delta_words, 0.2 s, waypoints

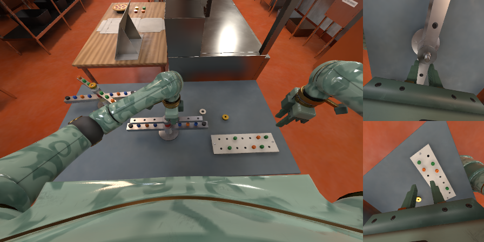R 392 427 260, 1 100 0, -31 0 -95, 34. L -36 490 302, 1 100 -1, -4 1 100, 23. Base. Camera 616, 0 86 51, 100 0 0

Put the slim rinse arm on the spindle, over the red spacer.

R right 0 L down 2 tipaway 0 close 23 B500500500
